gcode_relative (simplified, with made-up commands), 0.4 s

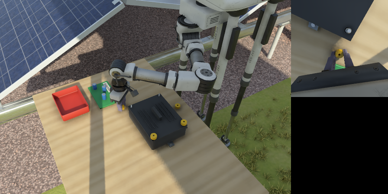R 705 119 19, 0 0 -100, 80 60 0, 24. Base. Camera 1036 902 914, -36 -61 -70, -86 51 0

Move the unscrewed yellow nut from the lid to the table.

G91 G1 X0.4 Y-0.1 Z-0.6 A0.0 B0.0 C0.0 S39.0
